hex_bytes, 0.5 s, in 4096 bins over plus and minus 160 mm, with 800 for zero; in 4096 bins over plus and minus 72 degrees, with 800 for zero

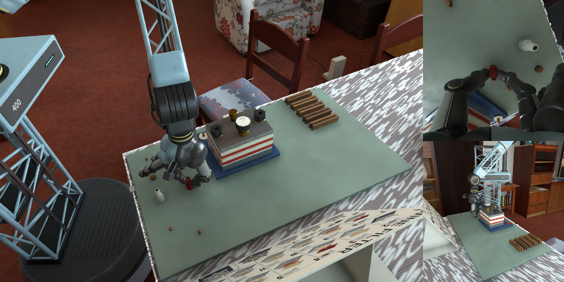R -124 657 477, -5 100 1, -93 -6 35, 11, tips 0 -18 177, 30 125 157, 0 16 179, -30 120 161. Base. Camera 709, -7 73 68, 100 9 0

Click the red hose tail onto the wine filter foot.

80283B3FE7F38007FFFFF80094674F80075788B8006316C58007398A3800800800
